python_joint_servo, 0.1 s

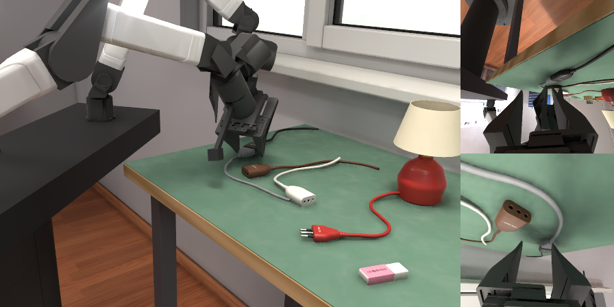R joints 50 64 42 34 76 -20, 450 201 30, 22 63 -74, -96 29 -4, 56. L joints -20 22 106 66 43 -102, 380 315 62, 10 -75 -66, 98 20 -8, 56. Camera 608 -708 353, -20 92 -34, 97 22 3
right.servo_j([0.869, 1.124, 0.731, 0.588, 1.332, -0.341])
right.gripper.move(0.056)
left.servo_j([-0.350, 0.392, 1.847, 1.147, 0.747, -1.785])
left.gripper.move(0.056)

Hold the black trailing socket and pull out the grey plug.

right.servo_j([0.870, 1.124, 0.730, 0.589, 1.332, -0.341])
left.servo_j([-0.351, 0.393, 1.847, 1.147, 0.747, -1.785])
